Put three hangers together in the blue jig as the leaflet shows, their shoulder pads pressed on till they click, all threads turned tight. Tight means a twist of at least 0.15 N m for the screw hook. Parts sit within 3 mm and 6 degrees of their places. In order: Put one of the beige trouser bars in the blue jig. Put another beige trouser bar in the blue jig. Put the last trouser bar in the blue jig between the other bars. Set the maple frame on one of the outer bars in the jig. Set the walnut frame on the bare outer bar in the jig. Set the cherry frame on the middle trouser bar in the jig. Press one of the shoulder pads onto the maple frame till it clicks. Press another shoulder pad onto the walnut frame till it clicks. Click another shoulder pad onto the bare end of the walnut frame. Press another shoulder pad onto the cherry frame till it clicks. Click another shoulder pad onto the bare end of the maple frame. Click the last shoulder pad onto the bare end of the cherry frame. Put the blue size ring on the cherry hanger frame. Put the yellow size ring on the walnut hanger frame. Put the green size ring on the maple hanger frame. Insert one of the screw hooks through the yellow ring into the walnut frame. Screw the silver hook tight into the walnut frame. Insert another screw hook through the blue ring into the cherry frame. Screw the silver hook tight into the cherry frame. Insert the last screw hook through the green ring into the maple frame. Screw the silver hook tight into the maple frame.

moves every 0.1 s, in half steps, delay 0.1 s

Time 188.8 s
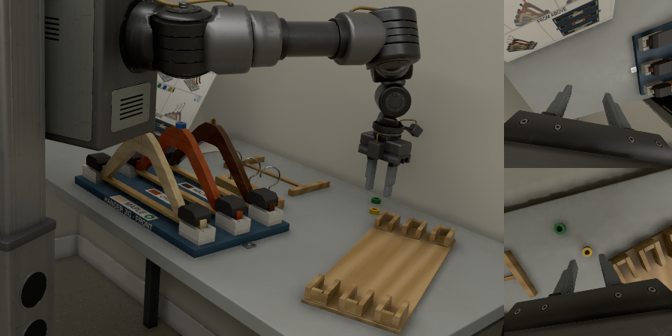C517 R583618606500600500568500427040e566525553 L412578680500600500517500401058e355491662

R498568502
R500558502
R500536502
R500514500
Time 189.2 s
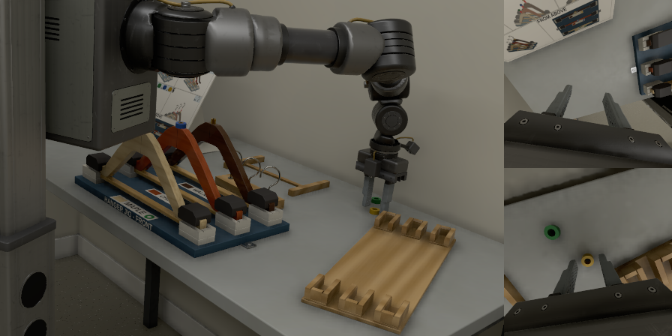C517 R583629606500600499567500426040e565531555 L412578680500600500517500401058e355491662

hold
hold
hold
R500500500500500500460
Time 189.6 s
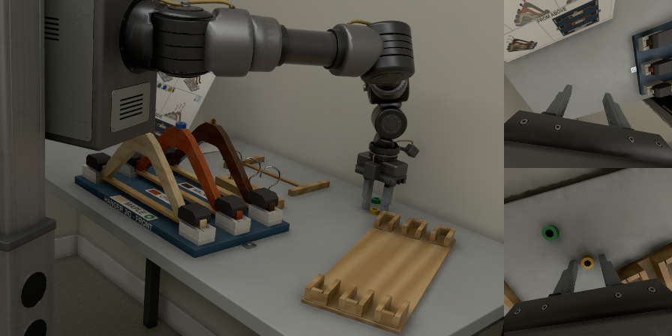C517 R583630606500600500567500426040e565532555 L411578680500600500517500401058e355491662

hold
hold
hold
hold
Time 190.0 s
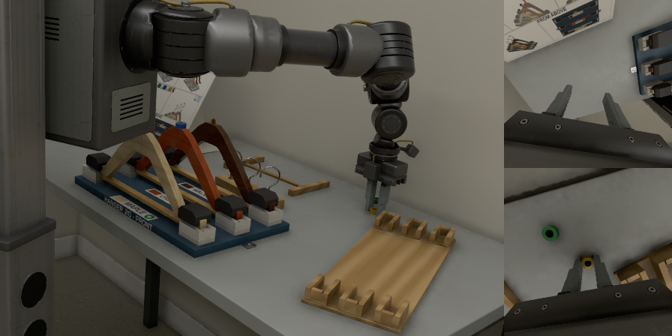C517 R583630606500600500567500426022e565532555 L412578680500600500517500401058e355491662

hold
R498488500e500484500
R496466499e503472494
R482438501
R460420500
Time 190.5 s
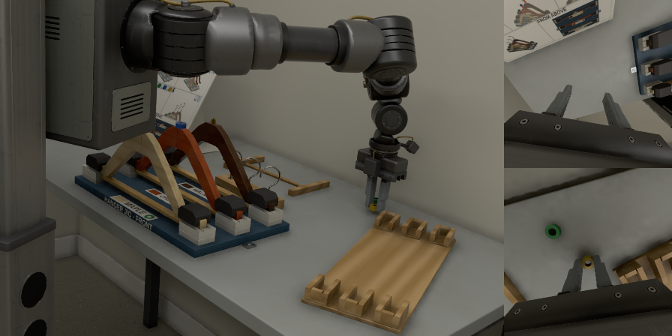C517 R583626606500600500567500426022e565530555 L412578680500600500517500401058e355490662

R435410500
R419412499
R409416500e499450484
R403418501e493440493
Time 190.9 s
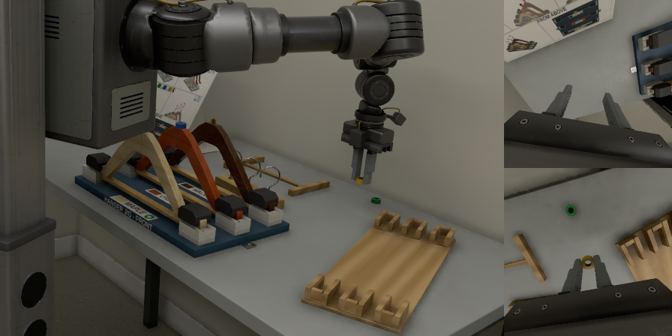C517 R570610607501600500567500426022e566521550 L412578680500600500517500401058e355490662

R401420500e488432502
R401418498e482430509
R401420498e478426511
R401420498e473424514
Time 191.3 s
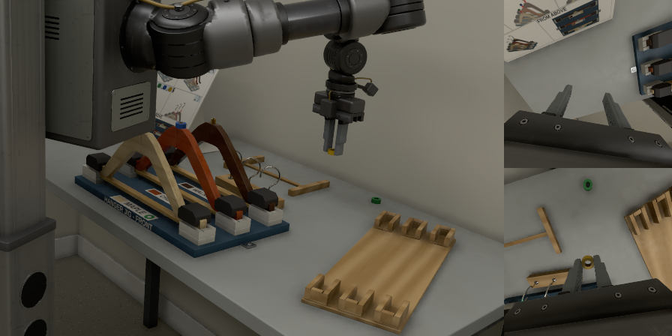C517 R552595607501600500567500426022e564510549 L412578680500600500517500401058e355490662

R401420500e471426518
R401418500e465422519
R399424500e460424522
R393432499e457432526
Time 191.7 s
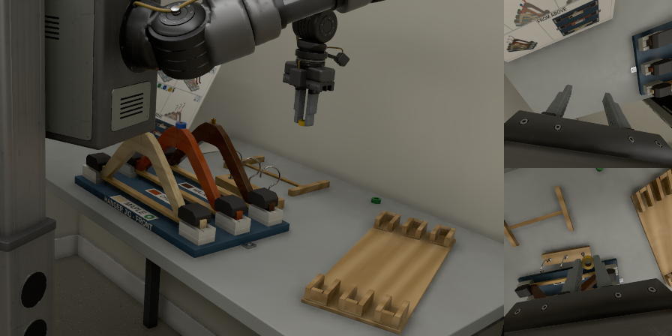C517 R534580607501600500567500426022e559495552 L412578680500600500517500401058e355490662

R387442500e456444533
R383452499e453450541
R378462501e450454549
R374474500e444460556
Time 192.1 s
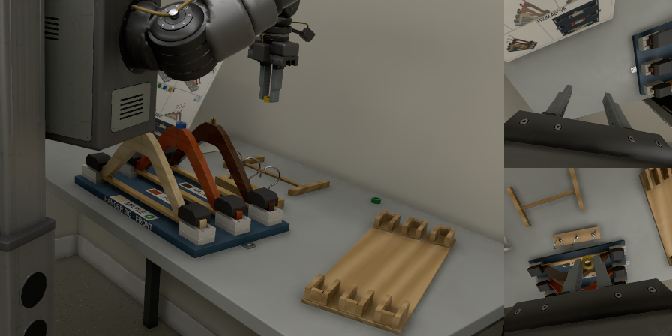C517 R513569606501600500567500426022e550484558 L412578680500600500517500401058e355491662

R376490500e441470563
R387510500e442484570
R413528500e455500564
R445542499
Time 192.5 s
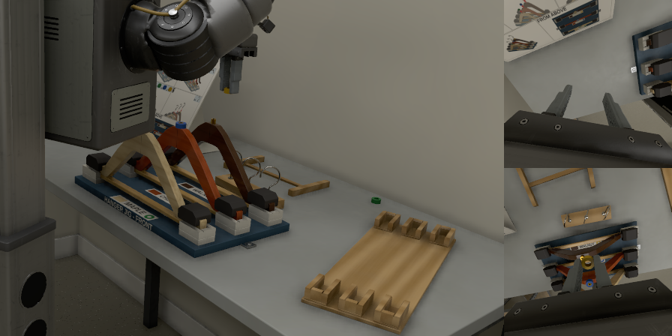C517 R491568606501600500567499426022e539477570 L411578680500600500517500401058e355491662

R476538500
hold
R500506500
hold
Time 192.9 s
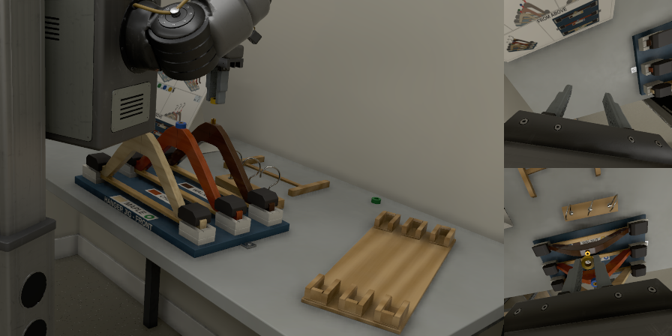C517 R486574606500600500567500426022e536480577 L412578680500600500517500401058e355491662

hold
R498510500
R498520500
R498528500
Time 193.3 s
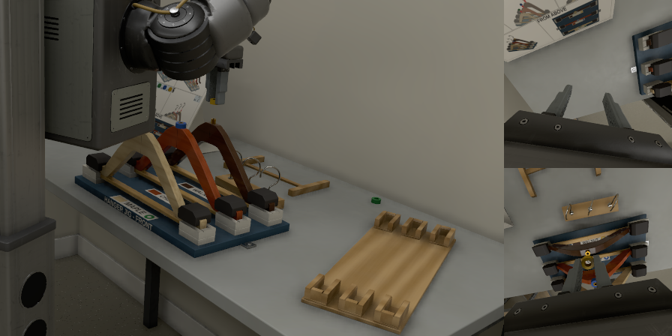C517 R486575606500600500567500426022e536480577 L411578680500600500517500401058e355491662

R498528500
R498528500
R498526500
R498520500
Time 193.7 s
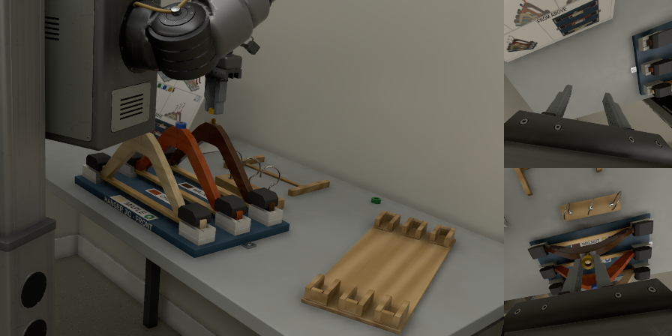C517 R486580606500600500567500426022e536484581 L412578680500600500517500401058e355491662

R500514500
R500510500
R500508500
R500506500
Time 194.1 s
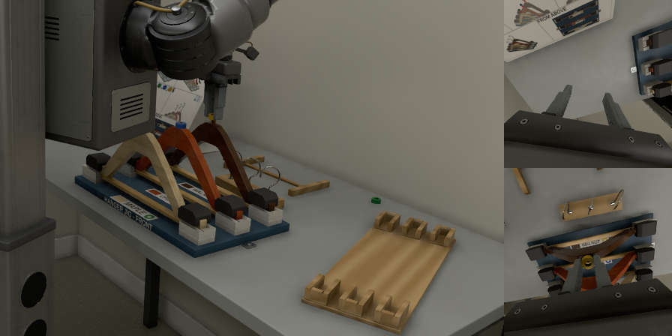C517 R486582606500600500567500426022e536487582 L412578680500600500517500401058e355491662

R500510500
hold
hold
hold
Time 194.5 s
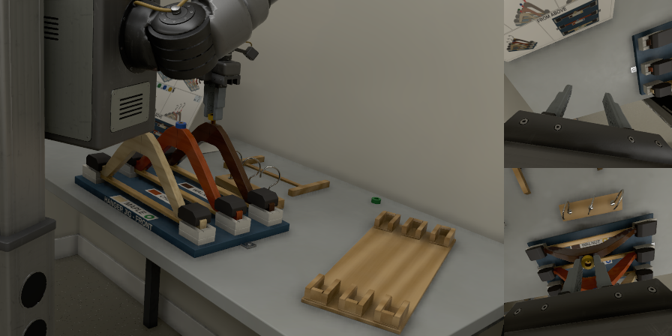C517 R486583606501600500567500426022e536487583 L411578680500600500517500401058e355491662

R500500500
R500490500
R502476500
R500462500
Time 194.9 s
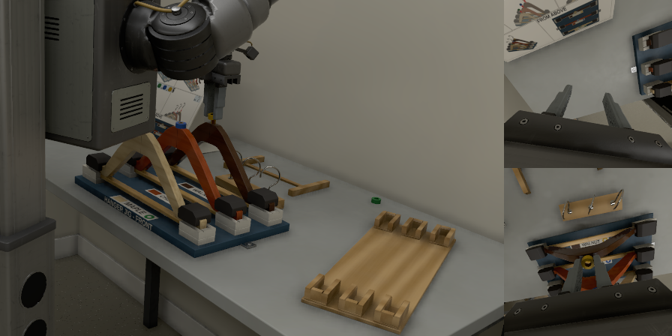C517 R486582606500600500567500426022e536487582 L412578680500600500517500401058e355491662

R498458498e498466477
R498460498
R500474500
hold
